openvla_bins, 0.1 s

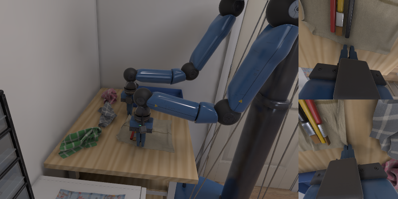R -111 72 1119, -6 89 44, -99 -11 7, 1. L -38 190 870, -6 89 45, 99 10 -7, 9. Base. Camera 583, 6 -90 -44

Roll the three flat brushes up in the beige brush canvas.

128 128 128 128 128 128 0 123 124 129 128 128 128 39 128 128 128
